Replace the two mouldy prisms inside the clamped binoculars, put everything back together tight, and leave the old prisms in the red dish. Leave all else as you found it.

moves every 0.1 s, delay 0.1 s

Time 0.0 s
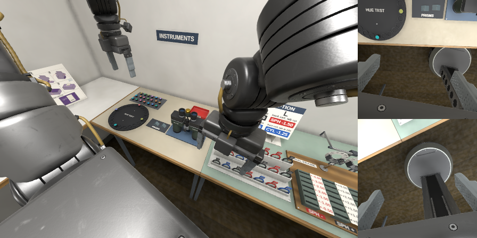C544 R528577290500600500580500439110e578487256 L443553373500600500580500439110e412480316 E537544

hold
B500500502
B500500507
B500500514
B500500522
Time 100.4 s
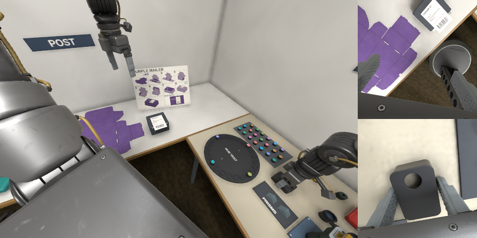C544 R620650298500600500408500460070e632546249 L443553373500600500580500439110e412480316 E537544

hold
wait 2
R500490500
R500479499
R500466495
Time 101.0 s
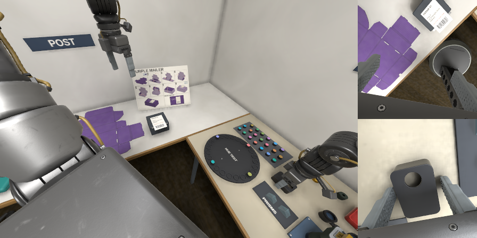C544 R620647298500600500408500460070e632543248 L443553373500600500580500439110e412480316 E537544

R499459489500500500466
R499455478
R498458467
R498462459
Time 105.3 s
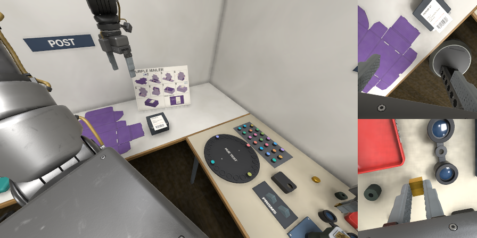C544 R656642274499600500408499460019e645545221 L443553373500600500580500439110e412480316 E537544

R509521505
R503515502
hold
hold
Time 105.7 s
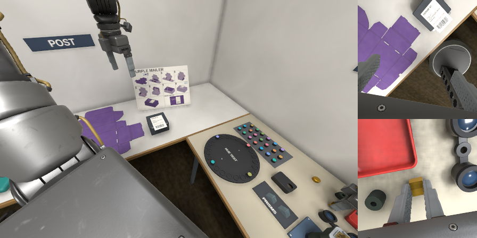C544 R658649276500600500408500460019e645550224 L443553373500600500580500439110e412480316 E537544

R500500500
hold
hold
R499500500500500500517
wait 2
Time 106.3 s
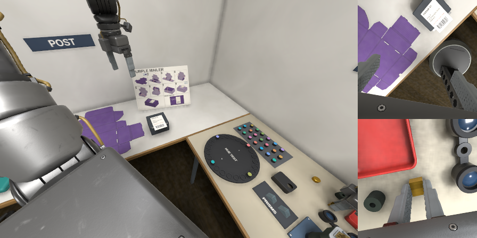C544 R658649276500600500408500460026e645550224 L443553373500600500580500439110e412480316 E537544

hold
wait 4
R500490499
R497478498500500500503
R489463493
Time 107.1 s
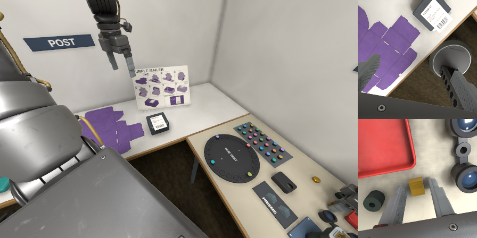C544 R658647275500600500408500460036e645547222 L443553373500600500580500439110e412480316 E537544

R478457486
R469456481
R463460477
R459464475
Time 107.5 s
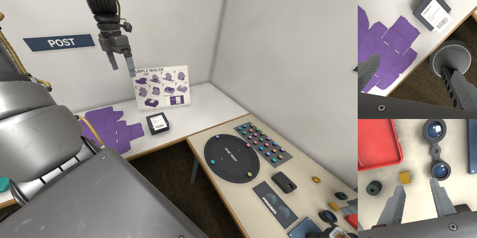C544 R649630270500600501408500460039e646537211 L443553373500600500580500439110e412480317 E537544

R457467473e499478475
R455470472e496472479
R454475471e494472483
R457482473e496482486
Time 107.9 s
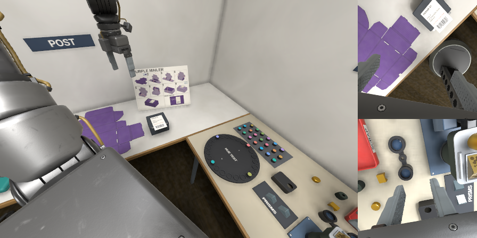C544 R631617259501600501408501460039e645527202 L443553373500600500580500439110e412480317 E537544

R463490477
R474503484
R485513491
R493517496
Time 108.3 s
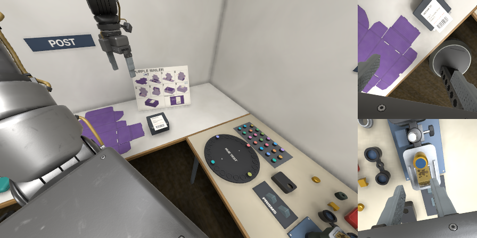C544 R618615251500600500408501460039e645526201 L443553373500600500580500439110e412480317 E537544

R497515499
R499510500
hold
hold
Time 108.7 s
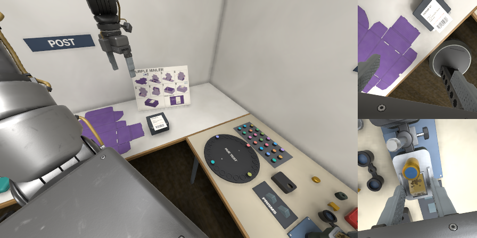C544 R617620250500600500408500460039e646529202 L443553373500600500580500439110e412480316 E537544

hold
R500500500500500500461
hold
hold
hold
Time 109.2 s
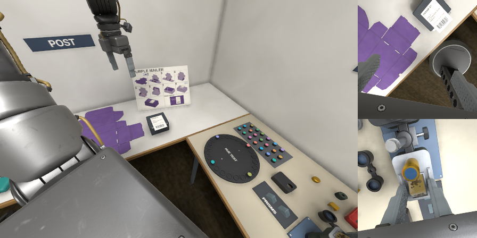C544 R617620250500600500408500460022e646529202 L443553373500600500580500439110e412480316 E537544

hold
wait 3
R500492500
R500483500
R500474500
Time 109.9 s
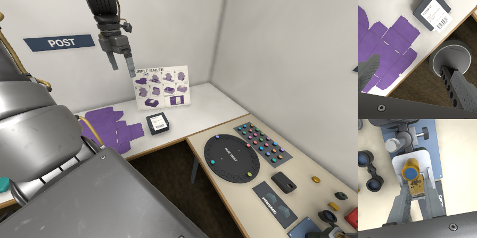C544 R617618250500600500408500460021e645527201 L443553373500600500580500439110e412480316 E537544

R501472499
R506476501e495483492
R514485503e494484494
R527499505e497492495
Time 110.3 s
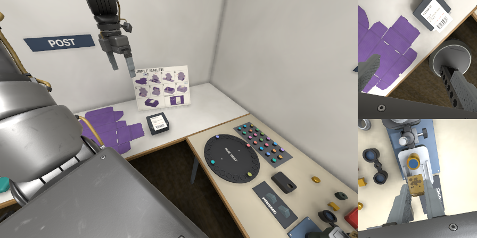C544 R619609251500600500408500460021e643521198 L443553373500600500580500439110e412481317 E537544

R537511507500501500500e502504496
R544520508
R546525508
R546527508
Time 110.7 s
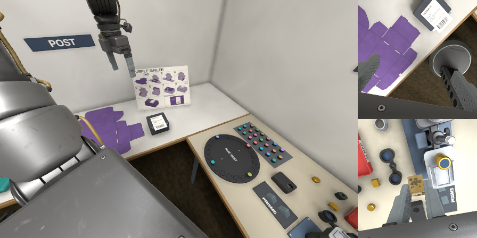C544 R634613253499600500408499461021e645525197 L443553373500600500580500439110e412481317 E537544

R545528508500501499500
R543529508
R543530508
R543531508e504523514
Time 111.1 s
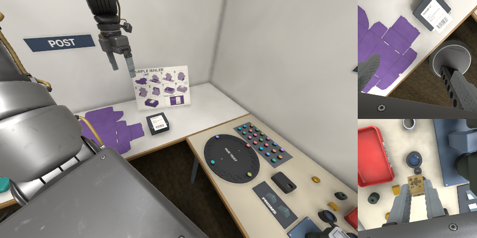C544 R652625257499600499408499462021e647532202 L443553373500600500580500439110e412481317 E537544

R541529508501501499500e504528515
R537527506e504530512
R530523505
R522517504
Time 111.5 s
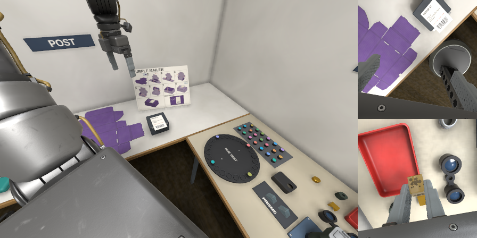C544 R667636259500600500407499462021e648543207 L443553373500600500580500439110e412480317 E537544

R514511503500501499500
R507505502
R502502501
hold
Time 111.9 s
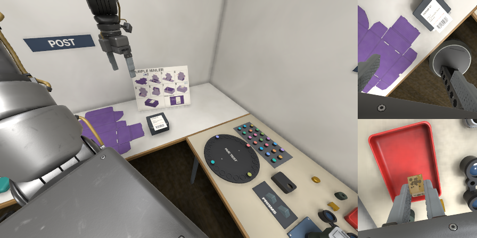C544 R673640260500600500407500463021e648545210 L443553373500600500580500439110e412481316 E537544

hold
hold
R501511501
R501522503500500501500
R501526502
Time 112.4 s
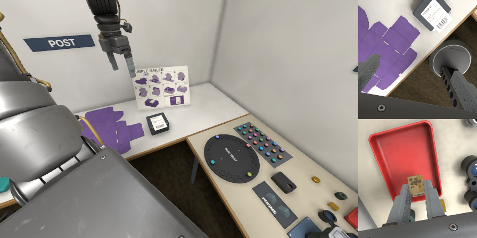C544 R673643261500600500407500463021e648548212 L443553373500600500580500439110e412481317 E537544

R501520501e501517502
R500511500e502513498
hold
hold
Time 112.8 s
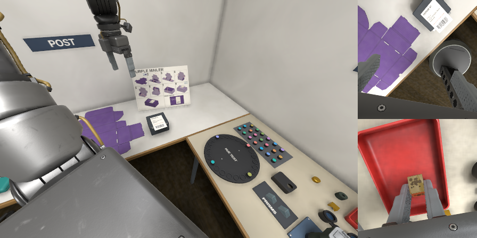C544 R673649261500600500407500463021e648552212 L443553373500600500580500439110e412480316 E537544

hold
hold
R501500500500500500517
hold
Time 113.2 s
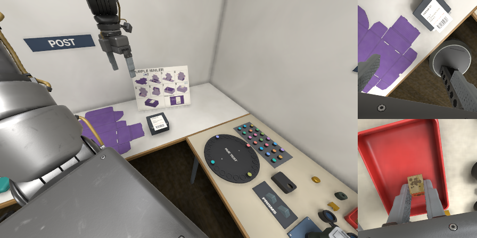C544 R673649261500600500407500463021e648553212 L443553373500600500580500439110e412481316 E537544

R500500500
hold
hold
hold
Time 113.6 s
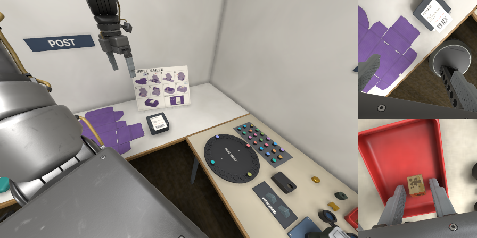C544 R673650261500600500407500463038e648553213 L443553373500600500580500439110e412481317 E537544

R500500500
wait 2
R500490500
R498480500
R490475503
R478477506500499500500
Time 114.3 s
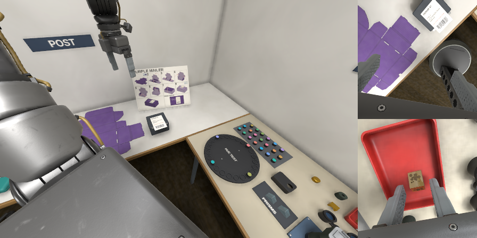C544 R672643262500600500407500463038e648549211 L443553373500600500580500439110e412480317 E537544

R463482512
R451488515
R444494517
R443497518500499500500
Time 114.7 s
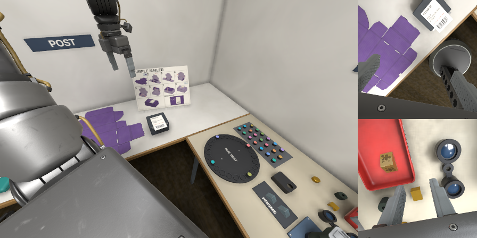C544 R654638267500600500407500462038e648546211 L443553373500600500580500439110e412480317 E537544

R443500518e495498521
R442501517e494497524
R442502517
R442503518500499501500
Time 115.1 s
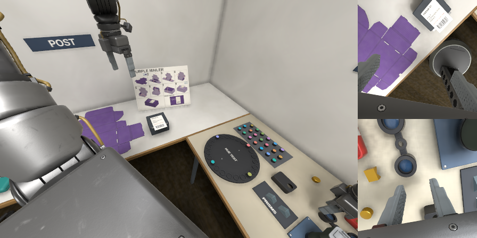C544 R631638274501600500408501462038e645545220 L443553373500600500580500439110e412480316 E537544

R442504518
R443505517
R448504516500499500500
R455504513
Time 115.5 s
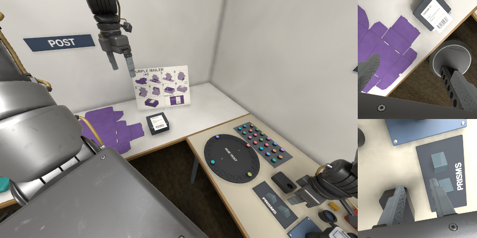C544 R608640281500600500408500460038e640547236 L443553373500600500580500439110e412480316 E537544

R467503510
R478503507500499501500
R489502503
hold
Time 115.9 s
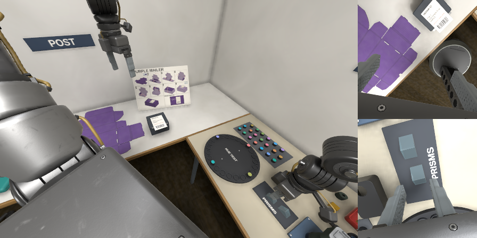C544 R598641284500600500409500459038e636549243 L443553373500600500580500439110e412480316 E537544

hold
hold
hold
R501509497500498500500
R503518495500497500500e501508499
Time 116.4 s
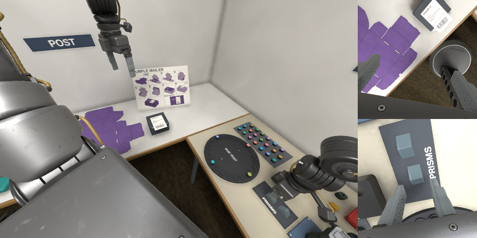C544 R598641284500600500409500459038e636550243 L443553373500600500580500439110e412480316 E537544

R503521495e501512499
R502516498e499509501
R500510499e499507501
R500504500e500504500
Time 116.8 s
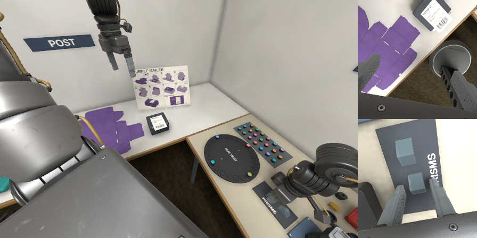C544 R598648283500600500410500457038e636553243 L443553373500600500580500439110e412480316 E537544

hold
hold
hold
R500500500500500500462
hold
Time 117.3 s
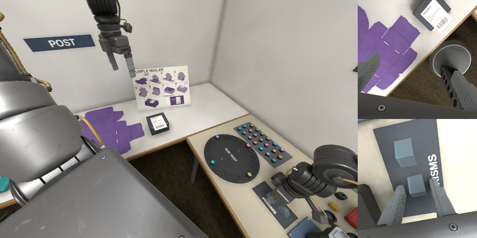C544 R598649283500600500410500457038e636554243 L443553373500600500580500439110e412481317 E537544

hold
hold
hold
hold
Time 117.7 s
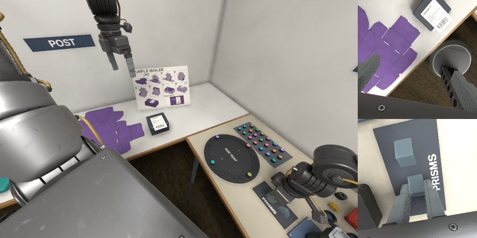C544 R598649283500600500410500457021e636554243 L443553373500600500580500439110e412481317 E537544

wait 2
R501490499
R503478496
R508465487e506467485
R512458477500501500500e509457475
R517455469e512456463
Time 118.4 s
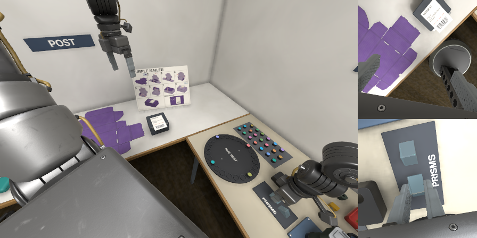C544 R600639280500600500410500457021e638543237 L443553373500600500580500439110e412480316 E537544

R520456465e513463455
R521460462499501500500e509463453
R522462462e507465450
R521465462
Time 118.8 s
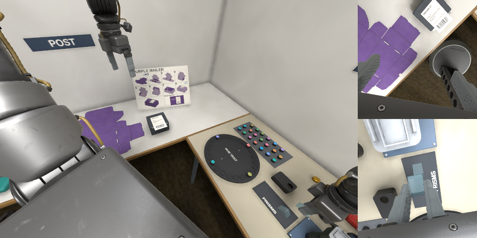C544 R608622266500600501409500458021e642528218 L443553373500600500580500439110e412480317 E537544

R520470465500501500500
R517476471
R513485478e499489470
R507500488499501500500e498491488
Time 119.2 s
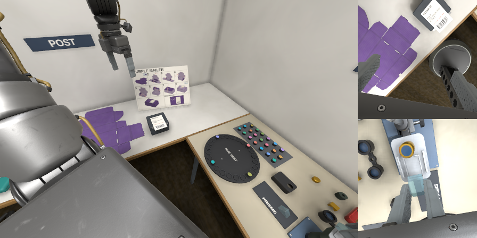C544 R616611253500600501409500459021e644523201 L443553373500600500580500439110e412481317 E537544

R503513495e500499499
R500519499
R500518500
R501511500
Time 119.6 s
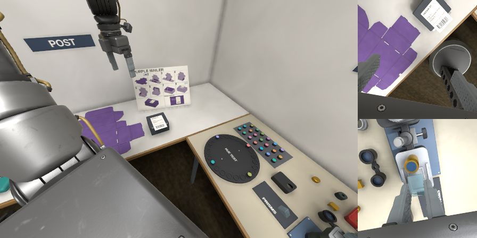C544 R617616250500600500408500460021e644524201 L443553373500600500580500439110e412480316 E537544

hold
R500500500
hold
hold
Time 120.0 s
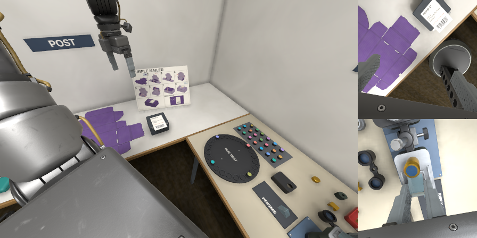C544 R617618250500600500408500460021e645525201 L443553373500600500580500439110e412481317 E537544

hold
R500505500
R500510500
R500509500
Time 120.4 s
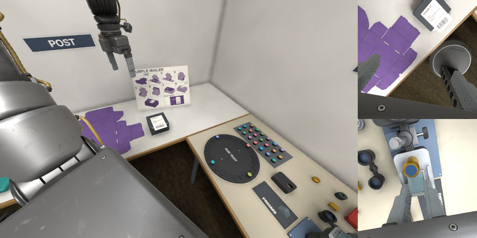C544 R617619250500600500408500460021e645526202 L443553373500600500580500439110e412481317 E537544

hold
hold
R500500499500500500517
hold
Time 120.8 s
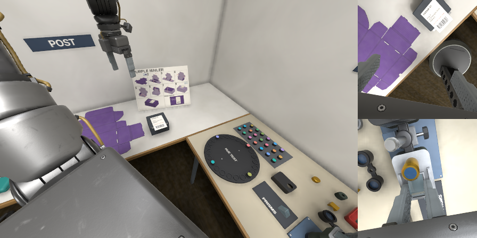C544 R617621250500600500408500460021e645527202 L443553373500600500580500439110e412481317 E537544

hold
R500500500
hold
hold
R500491500
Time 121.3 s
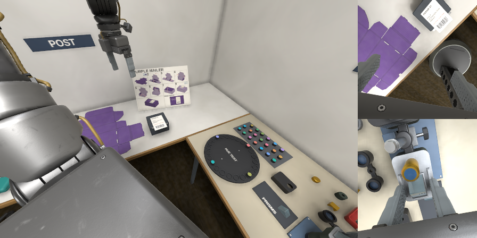C544 R617621250500600500408500460038e645527202 L443553373500600500580500439110e412481317 E537544

R501482501
R505479504
R512484507
R524496514
